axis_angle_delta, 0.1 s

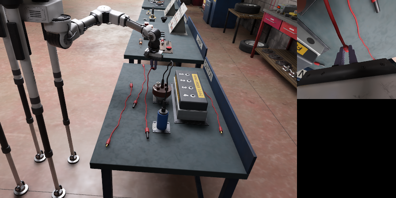R 752 195 904, 6 14 -99, -95 31 -1, 13. Base. Camera 732 -1163 1502, 0 85 -53, 100 4 6

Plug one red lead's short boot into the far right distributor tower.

position: 1.2 -1.3 0.5; rotation: -0.95 0.30 -0.10 10.3; gripper: 0.0
base: 0.0 0.0 0.0
